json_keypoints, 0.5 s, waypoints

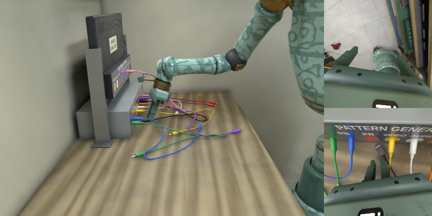R 295 -641 810, 30 -24 -92, -61 -79 1, 15. L 461 242 885, 0 0 -100, 0 -100 0, 110. Base. Camera 1176 180 1230, -72 -62 -31, -64 77 -5
{"right": {"points": [258.7, -612.2, 920.3, 305.5, -627.3, 809.5, 284.5, -654.8, 809.8]}, "left": {"points": [461.2, 241.8, 1005.2, 461.1, 176.9, 885.2, 461.1, 306.9, 885.2]}, "base": [0.0, 0.0, 0.000]}

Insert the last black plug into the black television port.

{"right": {"points": [232.6, -623.6, 918.5, 280.7, -632.7, 807.3, 260.5, -664.5, 807.5]}, "left": {"points": [461.1, 241.9, 1005.2, 461.0, 176.9, 885.2, 461.0, 306.9, 885.3]}, "base": [0.1, 0.0, 0.001]}
